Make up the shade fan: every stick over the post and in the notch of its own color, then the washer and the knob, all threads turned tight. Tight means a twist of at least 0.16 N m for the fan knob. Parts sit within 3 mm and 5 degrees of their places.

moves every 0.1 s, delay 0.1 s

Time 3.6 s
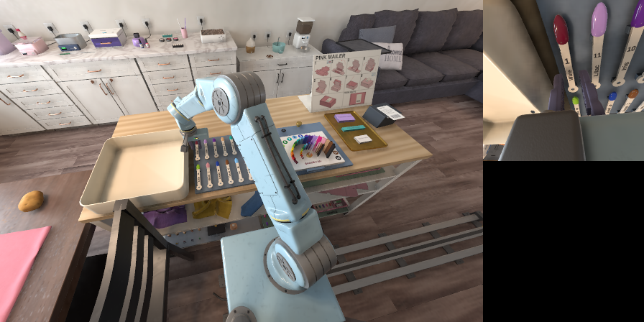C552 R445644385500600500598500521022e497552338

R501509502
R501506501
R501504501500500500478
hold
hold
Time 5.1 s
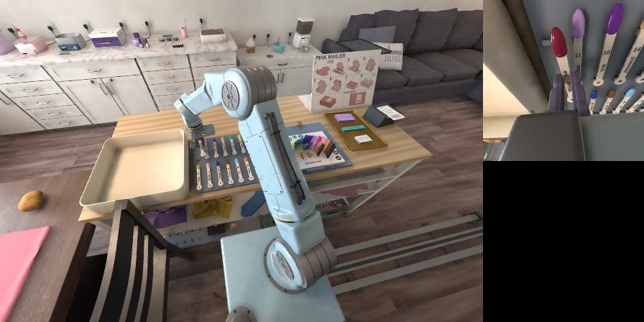C552 R454639385500600500594500534010e505547336

R554484494500476500500
R554486494500476500500
R554487493500476500500
R555489493500475500500
R554490493500475500500
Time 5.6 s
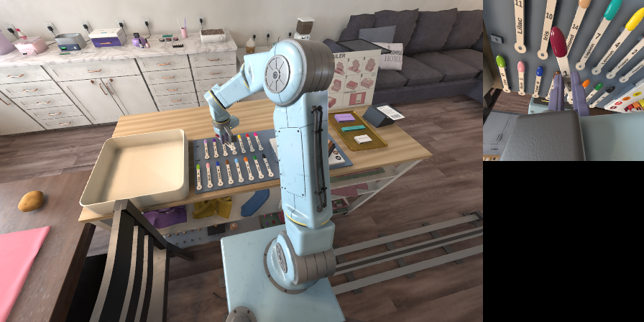C552 R483630382500600500570500572010e526534328

R554490494499475500500
R554491494499475500500
R555492494500475500500
R555492494500475500500
R555492494500475500500
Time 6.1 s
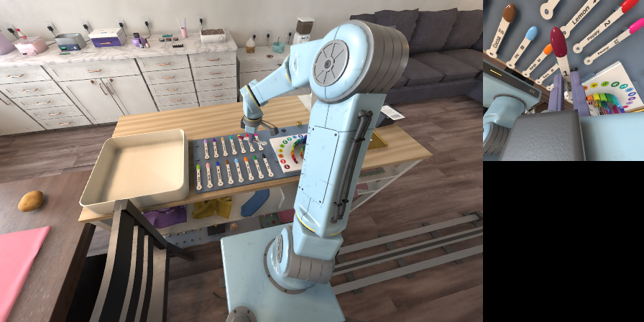C552 R513625378500600500530500596010e543527318

R555493494500475500500
R555494493500475500500
R555494494500475500500e523498484
R555495494500475500500
R552496494500476500500
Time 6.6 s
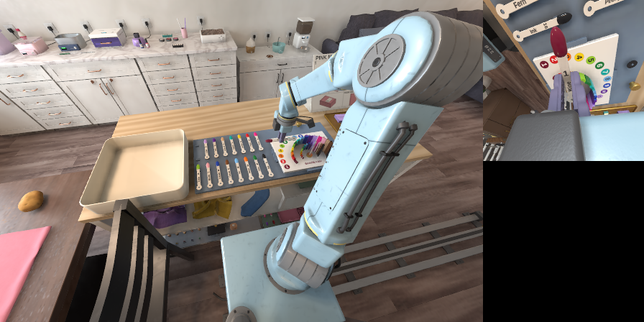C552 R543621375500600500483500599010e555524308

R545497495500479500500
R533499497500485500500
R522501498500490500500
R510501499500494499500
hold
